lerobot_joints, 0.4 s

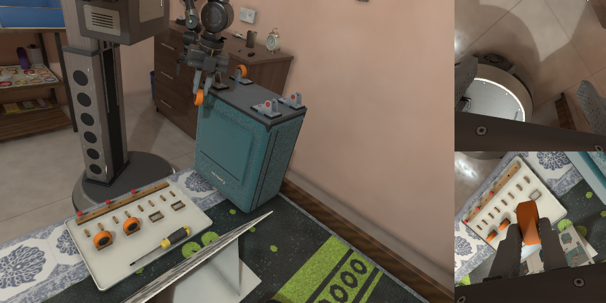R joints 114 41 -116 129 -71 16 -117, 397 -269 917, -13 1 -99, 92 38 -12, 21. L joints 55 96 -123 122 -25 -26 11, 130 525 673, 0 -1 -100, 100 4 0, 110. Torso joints 673. Base. Camera 566 -1012 1217, -6 83 -55, 97 17 15
{"right_j1.pos": 114.3, "right_j2.pos": 40.8, "right_j3.pos": -116.4, "right_j4.pos": 128.7, "right_j5.pos": -70.8, "right_j6.pos": 15.7, "right_j7.pos": -117.2, "right_grip.pos": 19, "left_j1.pos": 54.8, "left_j2.pos": 96.2, "left_j3.pos": -122.8, "left_j4.pos": 122.5, "left_j5.pos": -25.0, "left_j6.pos": -26.0, "left_j7.pos": 10.6, "left_grip.pos": 100, "t1.pos": 673.1, "forward.pos": 0.0, "left.pos": 0.0, "turn_left.pos": 0.0}

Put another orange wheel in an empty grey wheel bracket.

{"right_j1.pos": 120.4, "right_j2.pos": 29.8, "right_j3.pos": -108.9, "right_j4.pos": 127.9, "right_j5.pos": -70.5, "right_j6.pos": 23.1, "right_j7.pos": -121.6, "right_grip.pos": 0, "left_j1.pos": 54.8, "left_j2.pos": 96.2, "left_j3.pos": -122.8, "left_j4.pos": 122.4, "left_j5.pos": -25.0, "left_j6.pos": -25.9, "left_j7.pos": 10.5, "left_grip.pos": 100, "t1.pos": 673.4, "forward.pos": 0.0, "left.pos": 0.0, "turn_left.pos": 0.0}
